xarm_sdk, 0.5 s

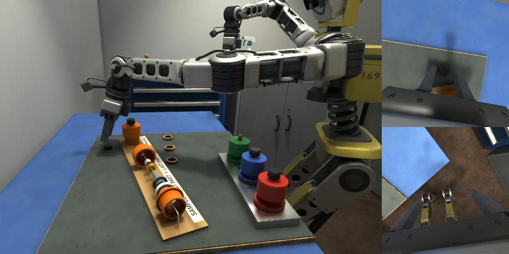R 391 -157 1045, 0 0 -100, 0 -100 0, 110. L 660 365 881, 28 12 -95, 39 -92 0, 39. Base. Camera 218 941 1170, 28 -89 -35, -95 -30 3
right.set_servo_cartesian([391.3, -157.1, 1044.6, -180.0, -0.1, -0.1])
right.set_gripper_position(850)
left.set_servo_cartesian([660.0, 365.5, 880.6, -179.8, -17.9, 22.7])
left.set_gripper_position(299)
base.move(0.0, 0.0, 0.0)

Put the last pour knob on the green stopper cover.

right.set_servo_cartesian([391.3, -157.1, 1044.6, -180.0, 0.0, -0.1])
left.set_servo_cartesian([659.7, 365.4, 849.8, -179.9, -18.0, 22.7])
left.set_gripper_position(217)
